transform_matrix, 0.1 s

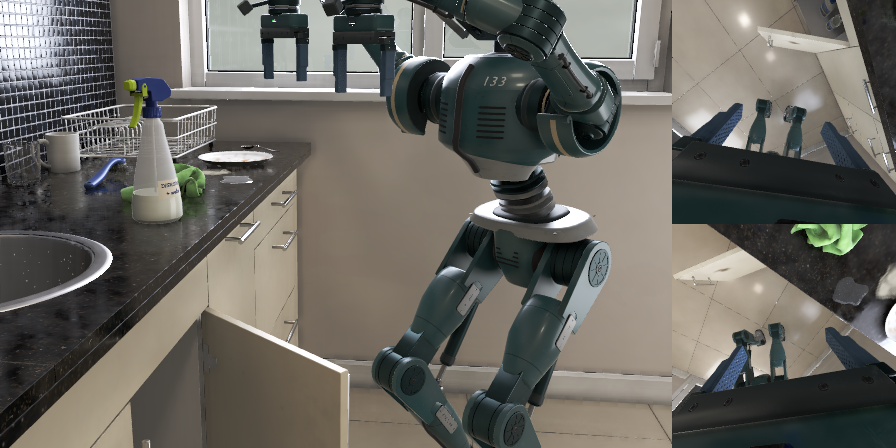R 399 -267 1114, 0 0 -100, 0 -100 0, 110. L 450 44 1104, 0 0 -100, 0 -100 0, 110. Camera 1289 1034 1180, -60 -76 -24, -79 62 0
right matrix: 1.000 0.001 0.001 0.399 0.001 -1.000 -0.001 -0.267 0.001 0.001 -1.000 1.114; gripper: 0.110
left matrix: 1.000 0.000 0.000 0.450 0.000 -1.000 0.000 0.044 0.000 0.000 -1.000 1.104; gripper: 0.110

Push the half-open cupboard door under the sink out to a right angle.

left gripper: 0.070
